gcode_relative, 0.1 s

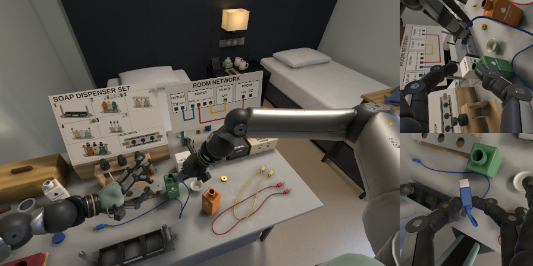R 507 -87 977, 25 46 -85, 36 -86 -36, 8, tips 0 -13 144, 23 78 145, 0 13 146, -23 78 145. L 496 24 1000, 27 -90 -35, -39 24 -89, 22, tips 0 21 145, 23 -102 130, 0 -19 146, -23 -102 130. Base. Camera 134 -27 1541, 70 -24 -68, -33 -95 0

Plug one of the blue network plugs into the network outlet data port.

T1 G91 G1 X11.5 Y-8.8 Z-10.1 A-2.4 B-1.9 C-3.3 S0.0
T2 G91 G1 X1.4 Y19.0 Z-7.7 A2.8 B3.4 C3.3 S22.5
